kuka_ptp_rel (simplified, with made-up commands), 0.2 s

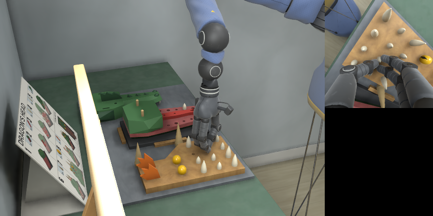R joints 110 22 -111 123 -63 4 149, 601 28 55, 5 11 -99, 75 65 11, 0, tips 0 -12 175, 15 14 178, -15 5 175. Torso joints 631. Base. Camera 870 1090 809, -10 -87 -49, -99 13 -3

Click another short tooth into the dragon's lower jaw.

PTP_REL {A1 0.29, A2 0.06, A3 0.28, A4 0.15, A5 -0.19, A6 0.35, A7 0.18}
